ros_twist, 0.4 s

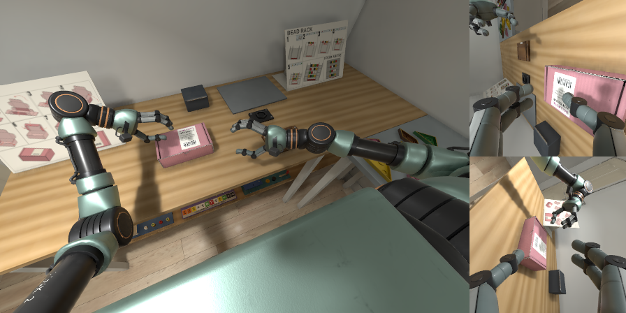R 435 -168 181, 52 83 -23, 36 3 93, 69, tips 0 -44 146, 12 43 147, -12 43 147. L 576 47 170, -3 -79 -62, 2 62 -79, 42, tips 0 30 145, 12 -29 146, -12 -29 146. Base. Head -22 55. Camera 120 -28 583, 53 -21 -82, -37 -93 0

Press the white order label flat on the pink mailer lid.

right_twist: {linear: {x: 0.000, y: -0.001, z: 0.000}, angular: {x: 0.00, y: 0.00, z: 0.00}}
right_gripper: {position: 0.070}
right_thumb: {thumb_x: 0.000, thumb_y: 0.000, thumb_z: 0.000}
right_index: {index_x: 0.000, index_y: 0.000, index_z: 0.000}
right_middle: {middle_x: 0.000, middle_y: 0.000, middle_z: 0.000}
left_twist: {linear: {x: 0.004, y: -0.121, z: -0.056}, angular: {x: 0.00, y: 0.00, z: 0.00}}
left_gripper: {position: 0.042}
left_thumb: {thumb_x: 0.000, thumb_y: 0.000, thumb_z: 0.000}
left_index: {index_x: 0.000, index_y: 0.000, index_z: 0.000}
left_middle: {middle_x: 0.000, middle_y: 0.000, middle_z: 0.000}
cmd_vel: {linear: {x: 0.000, y: 0.000}, angular: {z: 0.000}}
head: {pan: 0.00, tilt: 0.00}
